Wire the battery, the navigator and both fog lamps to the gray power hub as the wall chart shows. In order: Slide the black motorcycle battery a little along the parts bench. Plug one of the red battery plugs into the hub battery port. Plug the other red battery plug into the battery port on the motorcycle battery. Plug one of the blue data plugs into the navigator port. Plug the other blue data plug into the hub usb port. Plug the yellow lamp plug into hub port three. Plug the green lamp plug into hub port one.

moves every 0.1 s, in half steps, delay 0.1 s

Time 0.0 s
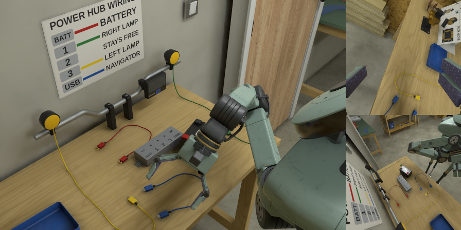C538 R498677396443574463419460543120e566677489

hold
R502502508495506496500
R506504522489514492500
R509506541478524485500
R514508557468536476500
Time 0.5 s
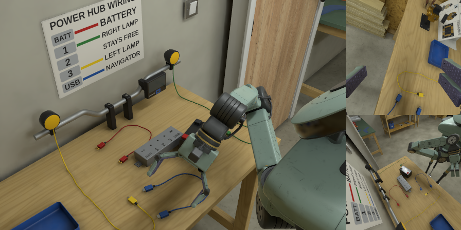C538 R499678400444574462422469555120e571681490

R517510571463544470500
R520512581458550466500
R519514588456554463500
R519514588456556463500
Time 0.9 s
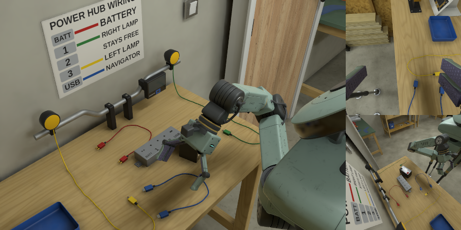C538 R503681418448575459446509584120e588689491

R519512583458556462500
R520512585460556461500
R520514585461554460500
R521514587461556460497
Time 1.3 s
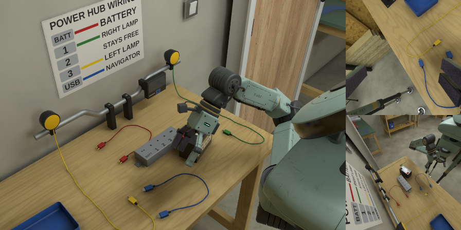C538 R507683437453576455493547588120e604692487

R520512585464556461500
R520512585463556459495
R519514586462556457500
R519514586465556458500
